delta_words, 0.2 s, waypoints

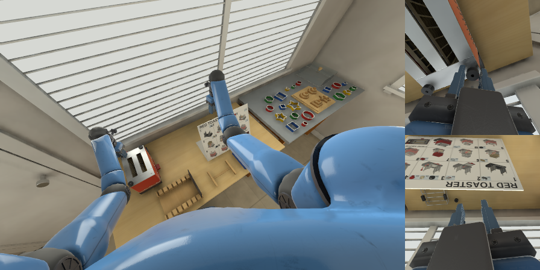R 71 621 616, 0 100 0, -74 0 -67, 36. L -493 753 364, 0 100 0, -100 0 7, 31. Base. Camera 952, 0 83 56, 100 0 0

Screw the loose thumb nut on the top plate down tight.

R right 0 L up 1 near 1 tipaway 0 close 31 B500500500
